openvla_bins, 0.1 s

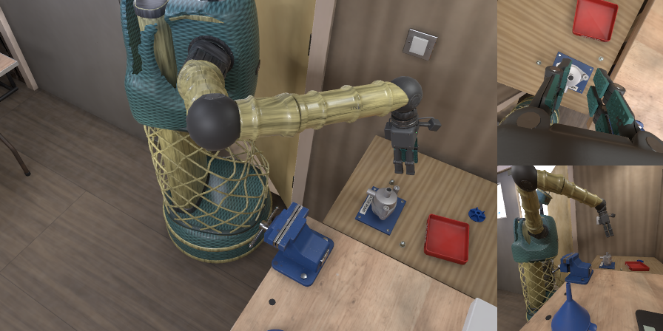R 434 -8 1234, 26 71 65, -40 70 -60, 36. Base. Camera 1199, 0 -64 -77

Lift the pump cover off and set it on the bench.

128 136 140 126 132 125 82 128 128 128
